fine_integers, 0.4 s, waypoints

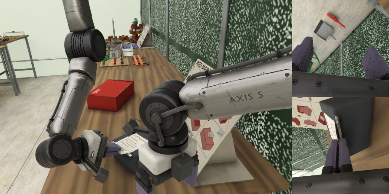R 93 -43 889, -89 19 -41, 41 -8 -91, 1. L 179 201 952, 0 0 -100, -95 32 0, 90. Base. Camera 449 370 1277, -72 -57 -39, -61 79 -4
9279,-4251,88860,-16351,-13291,8517,143,17924,20105,95213,-18287,25499,53,9042,0,0,0

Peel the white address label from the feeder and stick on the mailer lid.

9373,-4351,88871,-16433,-13356,8457,30,17962,20108,95233,-18285,25497,51,9042,-7,-6,0
